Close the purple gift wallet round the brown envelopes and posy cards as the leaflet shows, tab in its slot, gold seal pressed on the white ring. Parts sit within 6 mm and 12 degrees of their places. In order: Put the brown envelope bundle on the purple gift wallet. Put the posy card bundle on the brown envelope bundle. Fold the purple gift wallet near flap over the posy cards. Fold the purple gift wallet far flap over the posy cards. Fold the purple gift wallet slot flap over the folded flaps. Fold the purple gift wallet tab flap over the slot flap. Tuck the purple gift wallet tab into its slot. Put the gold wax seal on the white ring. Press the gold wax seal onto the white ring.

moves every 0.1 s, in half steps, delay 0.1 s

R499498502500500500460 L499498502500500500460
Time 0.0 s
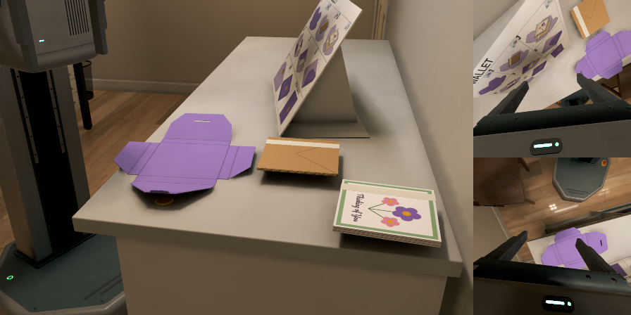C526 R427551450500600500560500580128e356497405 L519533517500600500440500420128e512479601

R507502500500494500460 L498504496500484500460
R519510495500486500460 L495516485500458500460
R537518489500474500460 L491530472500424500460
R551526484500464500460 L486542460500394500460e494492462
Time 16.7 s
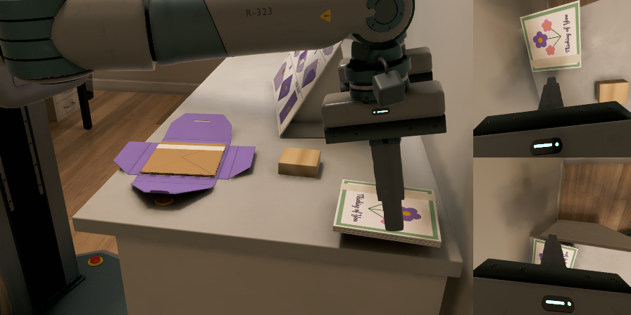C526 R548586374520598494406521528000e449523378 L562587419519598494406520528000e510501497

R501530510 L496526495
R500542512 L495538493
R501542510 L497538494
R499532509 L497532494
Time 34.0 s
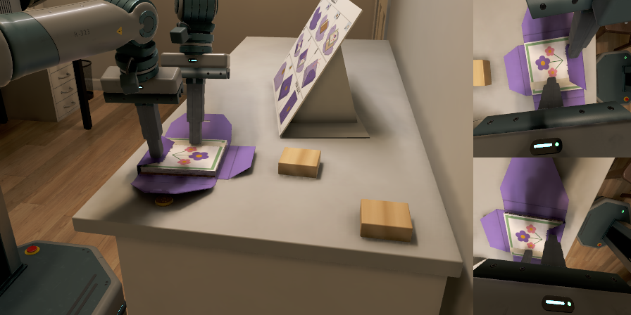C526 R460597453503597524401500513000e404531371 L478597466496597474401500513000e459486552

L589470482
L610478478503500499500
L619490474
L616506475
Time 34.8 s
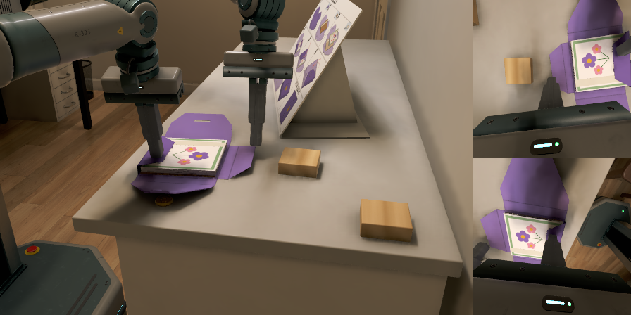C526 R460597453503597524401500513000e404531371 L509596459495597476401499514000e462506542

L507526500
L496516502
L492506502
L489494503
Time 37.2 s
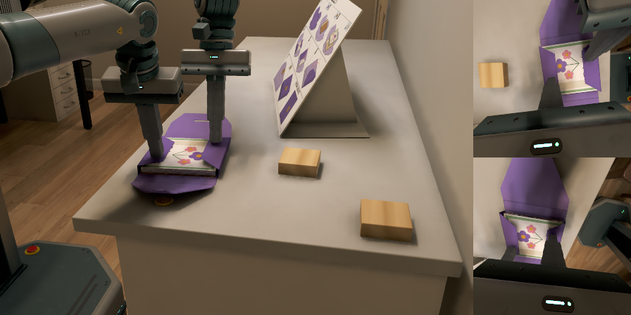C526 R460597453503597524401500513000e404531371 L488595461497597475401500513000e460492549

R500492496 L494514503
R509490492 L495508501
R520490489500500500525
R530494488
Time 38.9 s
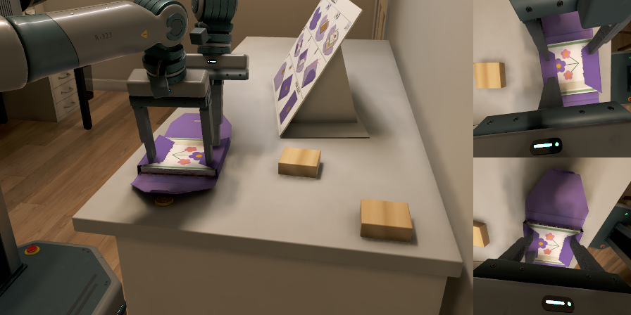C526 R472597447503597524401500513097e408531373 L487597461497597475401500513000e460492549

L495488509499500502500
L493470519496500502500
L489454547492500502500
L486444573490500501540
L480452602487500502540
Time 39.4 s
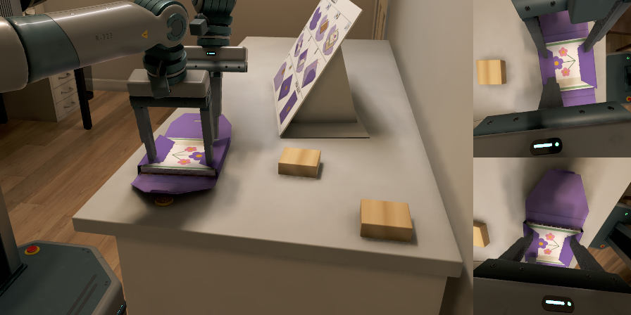C526 R472597447503597524401500513097e408532373 L486592465496596473401500513000e460490553

R496504502500500500496 L476466618487500502540
L475484627485500503540
L474498628485500503540
L475518622486500504540
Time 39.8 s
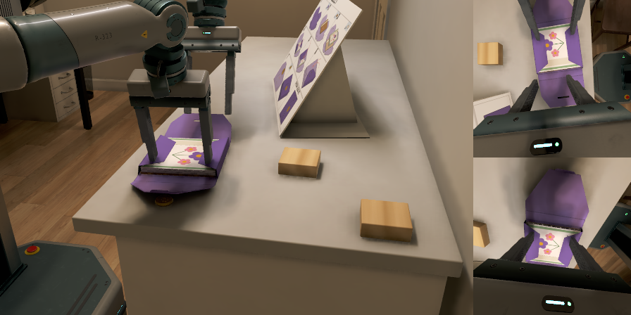C526 R472597447503597524401500513093e408532373 L483587484496594466401500513086e460482574

L478534610489500503540
L482546579489500503514
L487552550
L492552518
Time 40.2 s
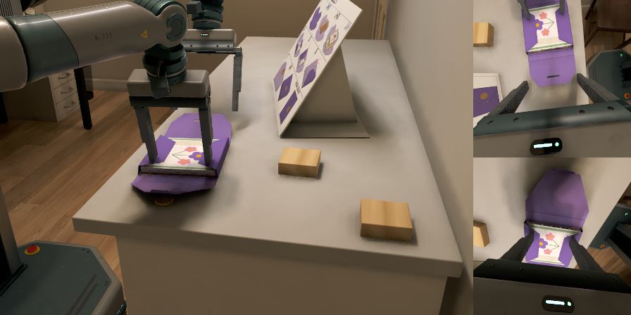C526 R472597447503597524401500513093e408532373 L480593500495591459401500513128e459484594

L493546496
L494532478
L494518471
L495506472
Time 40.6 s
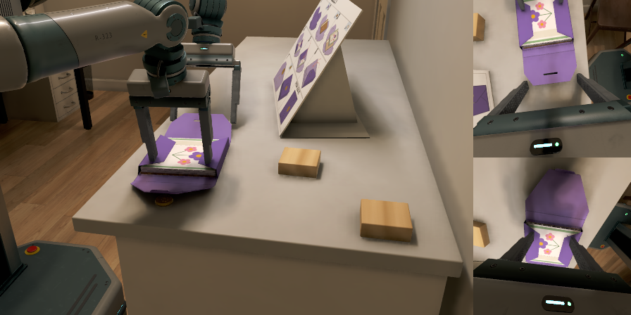C526 R472597447503597524401500513093e408532373 L479600500494591458401500513128e460489594

L495500476
L496490484498500499500
L496480486
L495474485
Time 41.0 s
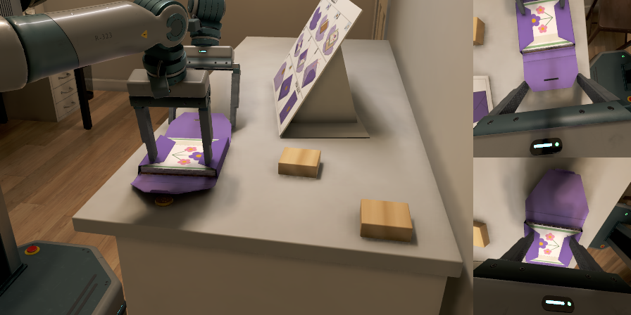C526 R472597447503597524401500513093e408532373 L479599496495591458401500513128e461488590

L495472481
L494478474
L496486467
L495496465
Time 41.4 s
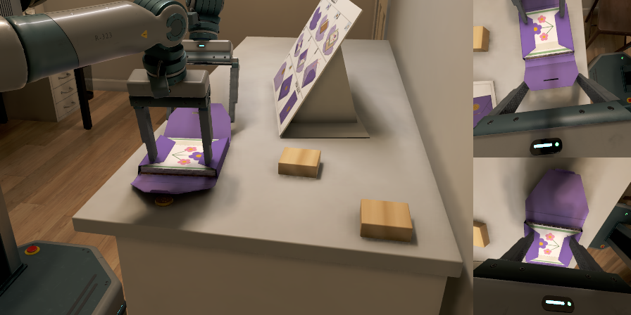C526 R472597447503597524401500513093e408532373 L478596492495590458401500513128e460486587

L493502464
L494504466
L495502469
L495492469
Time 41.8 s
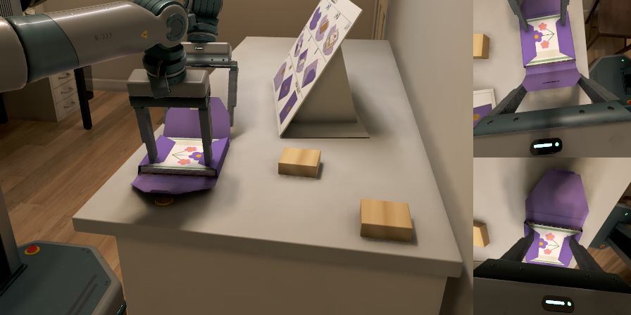C526 R472597447503597524401500513093e408532373 L477596487494590458401500513128e461486583

L495482469500500500500
L493476464505500499500
L492478458512500500500
L491484451517500498500
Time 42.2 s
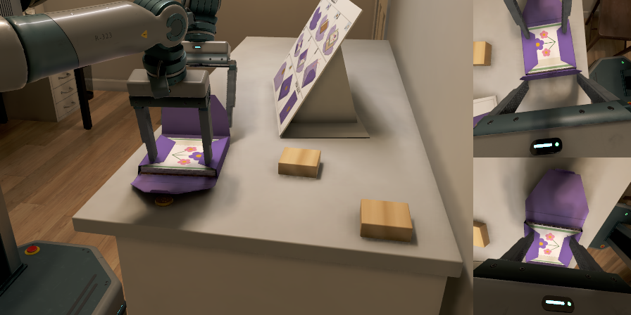C526 R472597447503597524401500513093e408532373 L477594481495591459401500513128e461485578

L492492447520500498467
L492502447515500497500
L492508449508500498460
L492510454503500499465
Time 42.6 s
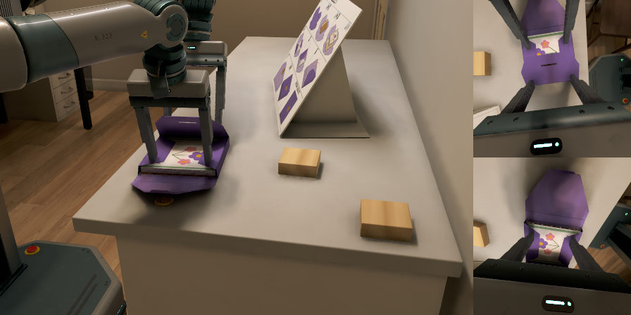C526 R472597447503597524401500513093e408532373 L475593472495595469401500513074e459482561

L494510459501500498476
L495508469
L496508479
L497510489
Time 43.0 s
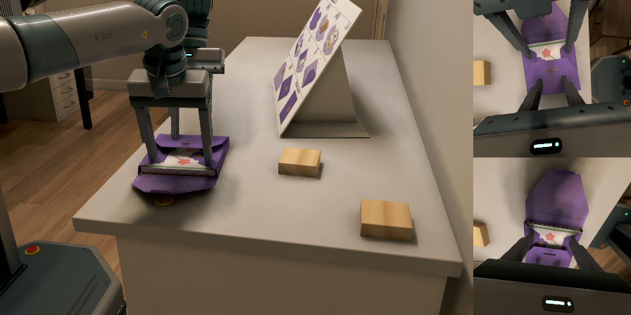C526 R472597447503597524401500513093e408532373 L475595466496595469401500513050e458483556

L498510496
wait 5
L498506503
L499506506
L498506511
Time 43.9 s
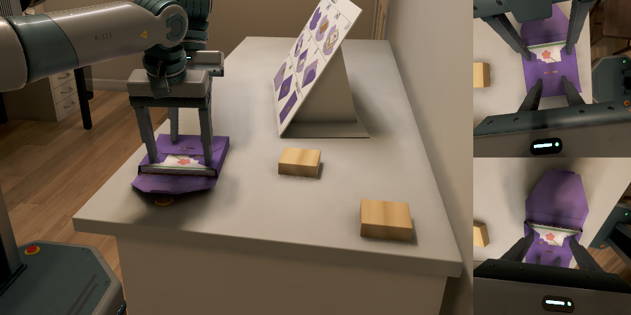C526 R472597447503597524401500513093e408532373 L474596465496595469401500513050e458484554

R496500502 L499506513
R497486498501500498500
R495470488504500498500
R492452465508500498500e468478475
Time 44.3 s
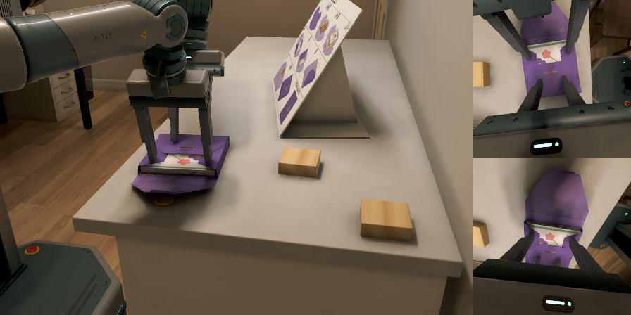C526 R472596447503597524401500513093e407532373 L475596466496595469401500513050e458484555

R490444441510500499494e454478464
R489452415512500500500
R488466398514500499500
R486482388514500499500
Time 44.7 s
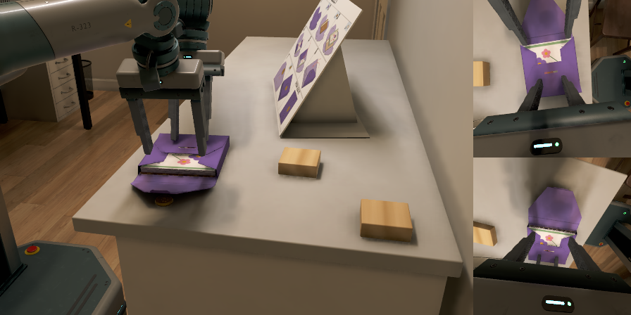C526 R471589439504596529401500513087e400529368 L475596466496595469401500513050e458484556

R486500385514500499500
R486520392513500498500e432520465
R487536407513500498500e446518473
R491546432510500499500e463518483
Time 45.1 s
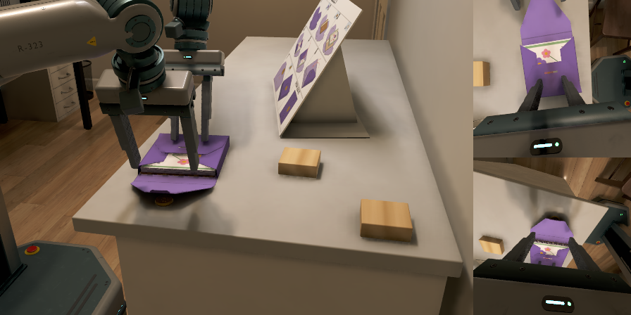C526 R469588421505593537401500513087e388531361 L475596466496595469401500513050e458484556

R494550459507500500500e477526491
R499546490e496524500
R501544510501500498500
R502532524
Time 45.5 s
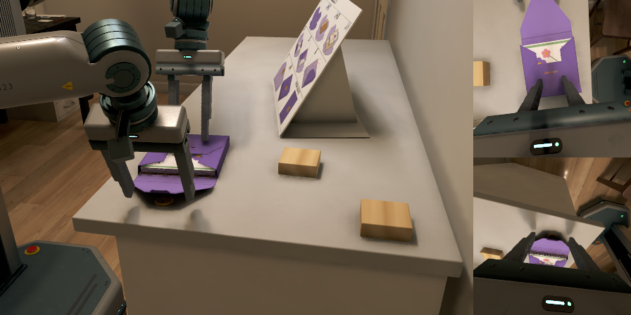C526 R468596412505591542401500512087e383534358 L475596466496595469401500513050e459484556

R502516532
R502506532
R503498527
R501490522
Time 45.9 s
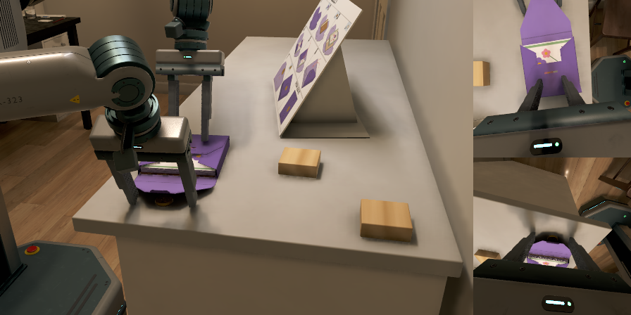C526 R468600416506591542401500513087e384536359 L475596466496595469401500513050e459483556

R501480519
R501474519
R501472522
R503478527
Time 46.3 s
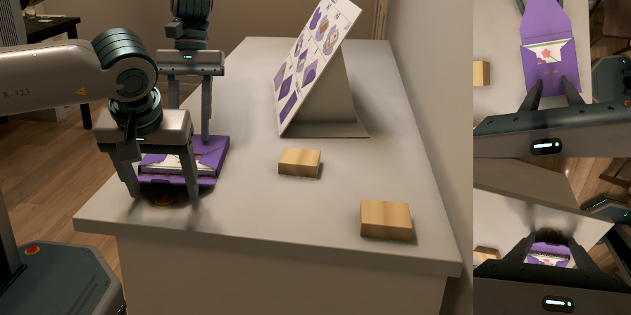C526 R468598419505591542401500512088e385536360 L475596466496595469401500513050e459483556

R503486534
R504496537
R503502539
R502508540
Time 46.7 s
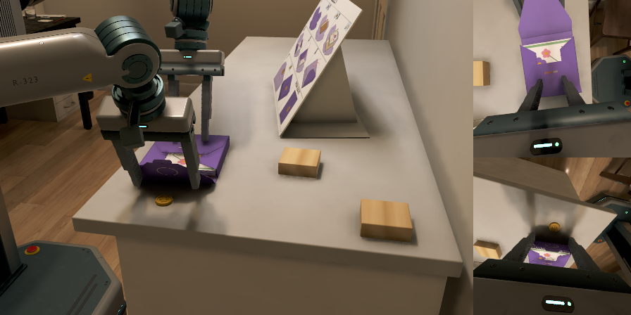C526 R469596423506591542401500513088e387535361 L475596466496595469401500513050e459483556

R504512541e519504511
R502508536e519500511 Le506514501
R502500532
R503492527
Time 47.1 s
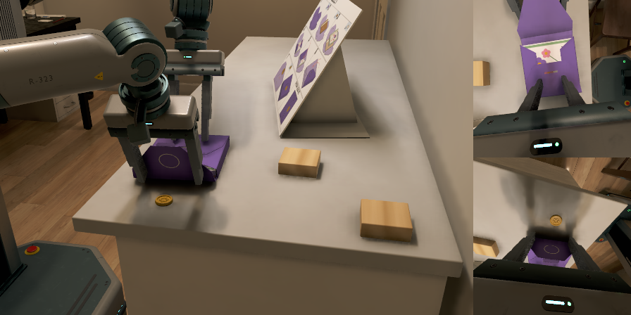C526 R470597429506591542401500513087e390535362 L475596466496595469401500513050e459483555

R503486527
R502484529
R501482533
R502482536
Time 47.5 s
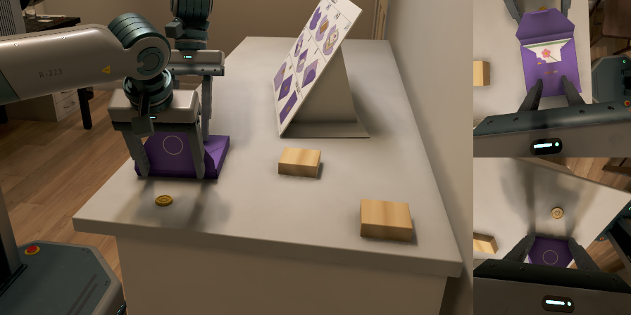C526 R470596433506591542401500513087e393535363 L475596466496595469401500513050e459484556

R503484539
R504488537497500501500
R505490535490500501500
R503492534477500503500
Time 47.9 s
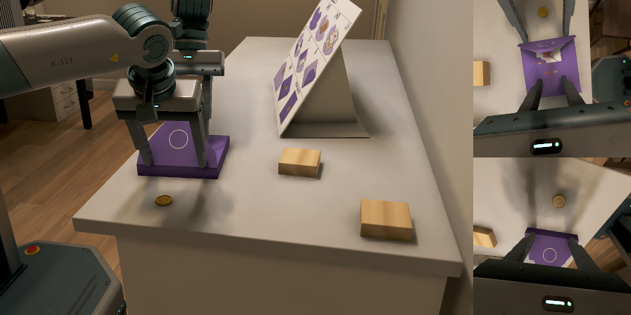C526 R471594439506591541401500513087e396534365 L475596466496595469401500513050e459484556

R502494536465500505482
R500494535458500505500
R502492532453500505470e582452566
R503492523454500503500e578450569
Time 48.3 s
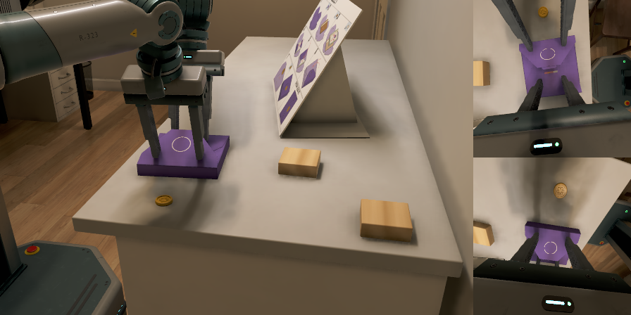C526 R472593444503596527401500513069e405530371 L475596466496595469401500513050e459484556

R503496515459500504500e566458562
R500502504466500503500e551478551
R499508495475500504500
R496510486485500503500
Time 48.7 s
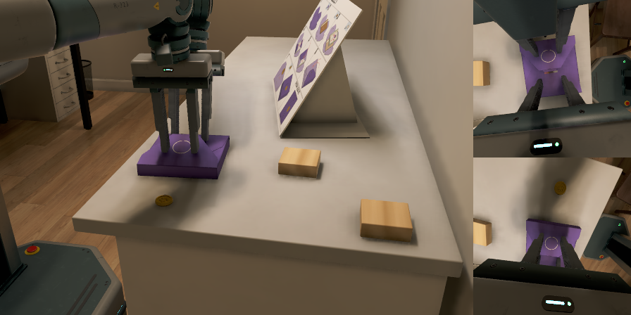C526 R472592447501600502401500513044e417523382 L475596466496595469401500513050e459484556

R496510484
R496506486
hold
R498500499
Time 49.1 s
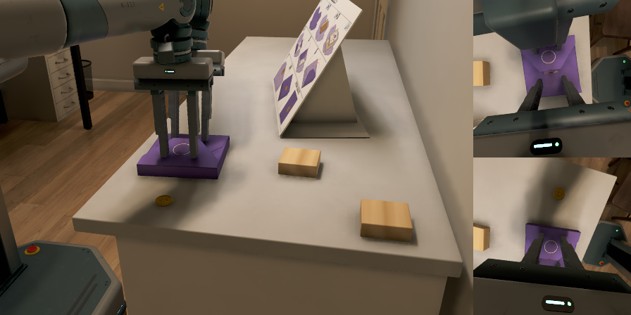C526 R472594445500600497401500513044e417523382 L475596466496595469401500513050e459484556

hold
hold
hold
hold
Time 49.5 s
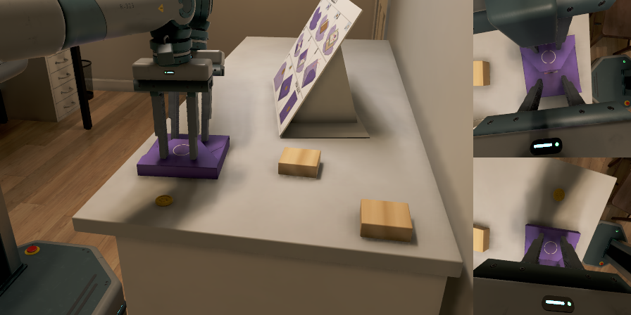C526 R472594444500600497401500513044e417523382 L475596466496595469401500513050e459484556

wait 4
R499500497
R499500495
hold
R499500497
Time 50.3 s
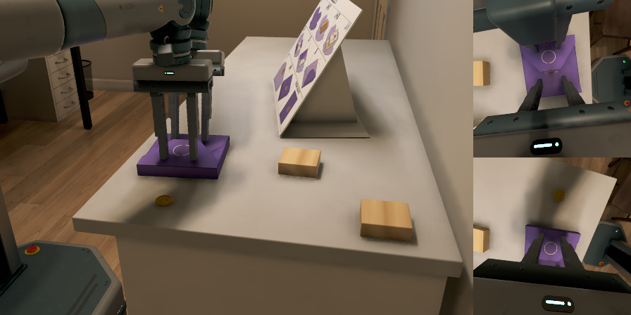C526 R472595444500600497401500513044e417523381 L475596466496595469401500513050e459484556

hold
hold
hold
R499500502
R499502502
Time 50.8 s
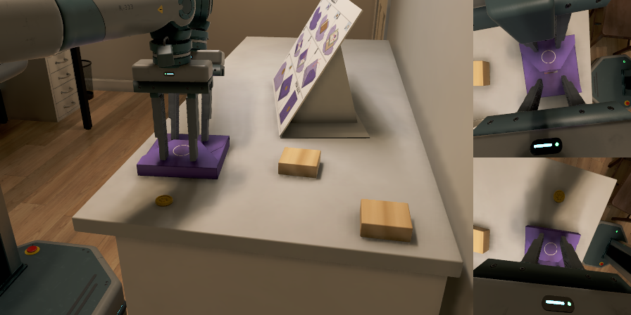C526 R472595443500600497401500513044e417523381 L475596466496595469401500513050e459484556

R499506502 L498504503
R499508502 L498502503
R499510502
R499508502
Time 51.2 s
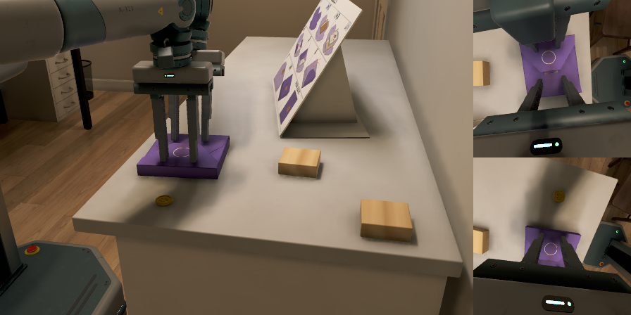C526 R472596443500600497401500513044e417524381 L475596466496595469401500513050e459484556

hold
hold
R499498502
R498490503
R498474503503500499500
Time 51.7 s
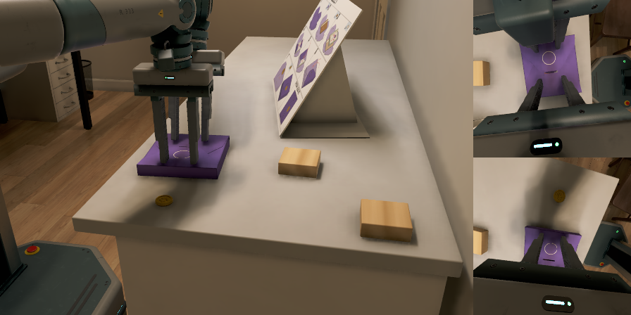C526 R472596443500600497401500513044e417524381 L475596466496595469401500513050e459484556

R499458506505500499500
R499462506505500499500
R498476503
hold
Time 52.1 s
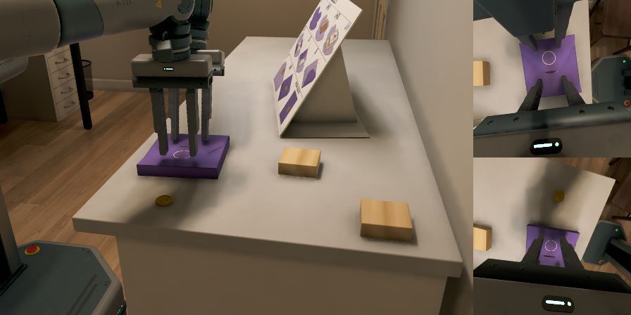C526 R472592444500600499401500513044e416523380 L475596466496595469401500513050e459484556

hold
hold
R498482499e501484503 L498484508
R497464494500502500500e495478497 L497464512502500501500
